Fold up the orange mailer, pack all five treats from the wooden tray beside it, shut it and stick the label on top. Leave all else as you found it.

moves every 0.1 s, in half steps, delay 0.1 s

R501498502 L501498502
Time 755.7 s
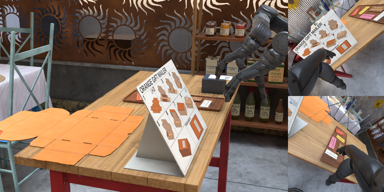C516 R594604665500600500408500540096t515488623i521606624m504606625r487607622l472604602e645545729 L585595561500600500592500460096t515512623i521394624m504394625r487393622l472396602e669557506

R501494502 L501494502
R503484500e502492499 L503484500e504482499
R503470500e505482496 L504470502e506464498
R504456502500500503500e509470496 L506456501501500502500e504452495
R504448502e512460496 L504448502e500448493
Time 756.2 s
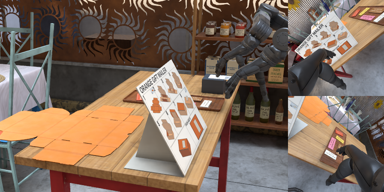C516 R595599665500600500408500540096t515488623i521606624m504606625r487607622l472604602e646542729 L585590561500600500592500460096t515512623i521394624m504394625r487393622l472396602e670552505

R503440500e514454492 L503440500e497446492
R501446502e511454492 L501446502e495448494
R500454503e510458493 L498452501e497452492
R500456503e510458493 L500454503498500501500e495452494
R500456503500500500500e510458493 L500454503e495452494
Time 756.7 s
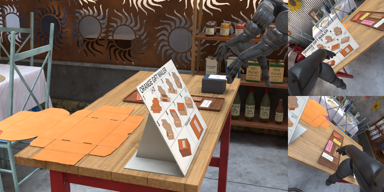C516 R595586665499600500408499540096t515488623i521606624m504606625r487607622l472604602e650531728 L585578561500600501592501460096t515512623i521394624m504394625r487393622l472396602e669539504

R501452502e510456493 L500452503e496452495
R501456502e508460494 L501456502e496456495
R501458502e506460495 L500456503e496456495
R500456503e506458495 L500454503e496454495
R500456503e506456495 L500454503e496452495
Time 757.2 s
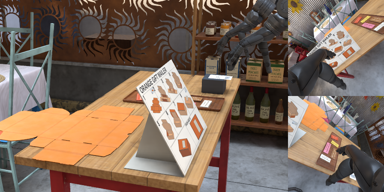C516 R595575665499600500408499540096t515488623i521606624m504606625r487607622l472604602e652520727 L585566561499600500592501460096t515512623i521394624m504394625r487393622l472396602e668527502

R500454503e505456494 L500454503e498450497
R500454503e504456495 L500454503e496450498
R500456503e504458495 L500452503499500498500e496450498
R500458503499500498500e502460496 L500454503e496452498
R500458503e502460496 L500458503e499452498
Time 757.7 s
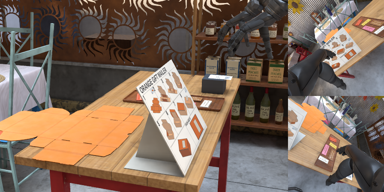C516 R595564665500600500408499540096t515488623i521606624m504606625r487607622l472604602e654509726 L585555561500600500592500460096t515512623i521394624m504394625r487393622l472396602e667515502

R500462503e500464497 L500464503e502452499
R500474503e498472497 L500474503e502458499
Re496488498 Le503474500
hold
hold
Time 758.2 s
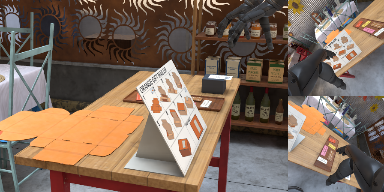C516 R594559665500600500408500540096t515488623i521606624m504606625r487607622l472604602e653504726 L585551561500600500592500460096t515512623i521394624m504394625r487393622l472396602e667507502

hold
hold
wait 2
R502500499497500500500
R504502492492502499500
R506506481485506496500e496500495
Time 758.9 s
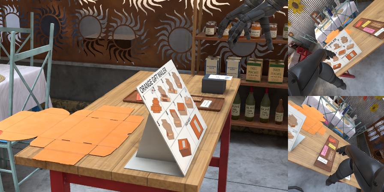C516 R595559664500600499408501540096t515488623i521606624m504606625r487607622l472604602e653505726 L585550561500600500592500460096t515512623i521394624m504394625r487393622l472396602e667507502

R506506471478508494500e495500494
R509508461470510490500e495500494
R514508451462514488500e496502495
R515506439454518484500e495502494
R517502431449522480500e493502490
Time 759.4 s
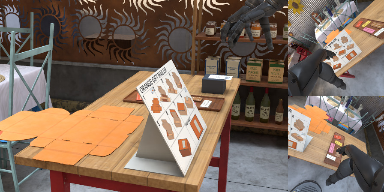C516 R597561654506597475413518546096t515488623i521606624m504606625r487607622l472604602e653505725 L585550561500600500592500460096t515512623i521394624m504394625r487393622l472396602e667507502

R518494423442526478500e493506493
R519488417436532473500e493508493
R515476412431538466500e493508493
R513464409426542460500e491510491
R509450410424548454500e491510491
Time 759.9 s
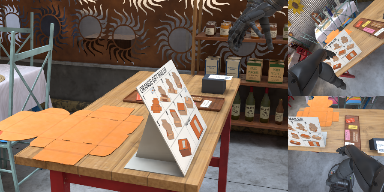C516 R601557631512568427435561546096t515488623i521606624m504606625r487607622l472604602e651507723 L585550561500600500592500460096t515512623i521394624m504394625r487393622l472396602e667507502

R503438412421554446500e490512490
R492426417418558438500e490512490
R479414426414562429500e490512490
R463408443414564422500e491512491
R449404458412566413500e490512490
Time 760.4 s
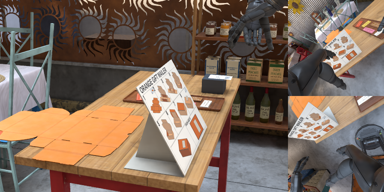C516 R598538609485504401494600505096t515488623i521606624m504606625r487607622l472604602e649509721 L585550561500600500592500460096t515512623i521394624m504394625r487393622l472396602e667507502

R437408474410566407500e489514488
R427416489408564401500e488518487
R425434502411558401500e488520487
R430454506414550402500e485526483
R442480505422544406500
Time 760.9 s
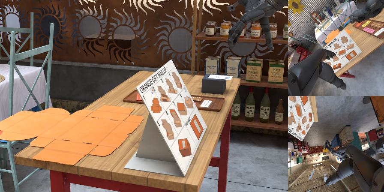C516 R579517605426477437544553428096t515488623i521606624m504606625r487607622l472604602e646512718 L585550561500600500592500460096t515512623i521394624m504394625r487393622l472396602e667507502

R454506501430538410500
R468528496438534414500
R479550491446530416500e480548473
R489568488453528415500e482546471
R498582487461528412500e484546472 Le502500499
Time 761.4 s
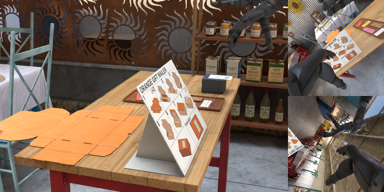C516 R569524605407518468527474407096t515488623i521606624m504606625r487607622l472604602e642522713 L585550561500600500592500460096t515512623i521394624m504394625r487393622l472396602e667507502

R505586489467530410500e486538471
R503590500471536405500e486534468
R494588519471548400500e490518473
R483578542471560400500e492498471 Le501498502
R478558558474572403500e494480475
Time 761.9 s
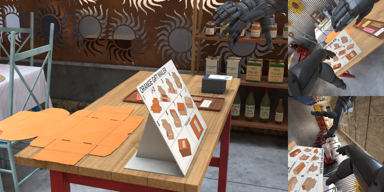C516 R569548606438576481464451421096t515488623i521606624m504606625r487607622l472604602e639529706 L585550561500600500592500460096t515512623i521394624m504394625r487393622l472396602e667508502

R479538570475580412500e494472475
R487528571480582421500e496472474 Le500502500
R495518568481582430500e497470475
R505508561484576437500e498470477
R514502554486572443500e497470475
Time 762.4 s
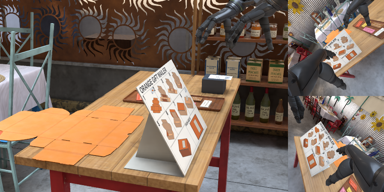C516 R567558622493599485403489477096t515488623i521606624m504606625r487607622l472604602e638522701 L585550561500600500592500460096t515512623i521394624m504394625r487393622l472396602e667507502

R522498548488568447500e498472477
R527494540493562453500e499478478
R527490534494556458500e499480478 Le500502500
R527486530497550462500e502478479
R526488526498544467500
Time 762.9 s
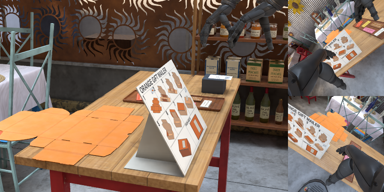C516 R574557632522593471409530529096t515488623i521606624m504606625r487607622l472604602e638517698 L585550561500600500592500460096t515512623i521394624m504394625r487393622l472396602e667507502

R525484521500536473500
R522486516499530478500
R518490514500524483500
R514492509501518487500
R510494507501510492500
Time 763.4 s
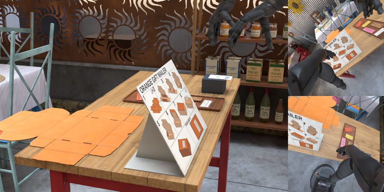C516 R580555635532587463429548552096t515488623i521606624m504606625r487607622l472604602e638515696 L585550561500600500592500460096t515512623i521394624m504394625r487393622l472396602e667507502

R506494505
R504496502500502497500
hold
R501500502500500500500
hold
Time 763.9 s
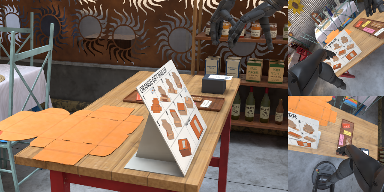C516 R580554636533587463432549555096t515488623i521606624m504606625r487607622l472604602e638514695 L585550561500600500592500460096t515512623i521394624m504394625r487393622l472396602e667507502

hold
B505502504
B514507510
L497498502 B525512517
B535517524
B543521530
